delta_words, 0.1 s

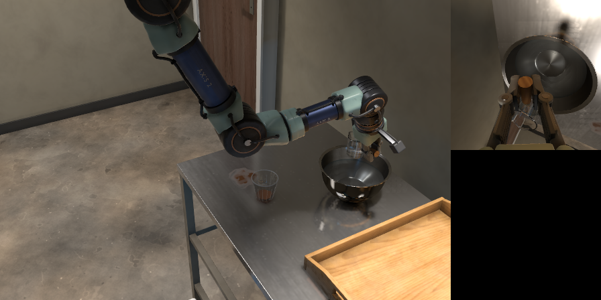R 373 718 1000, 28 91 31, -78 40 -47, 15. Base. Camera 896, -2 57 82, 100 3 0

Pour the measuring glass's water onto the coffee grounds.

R right 0 close 14
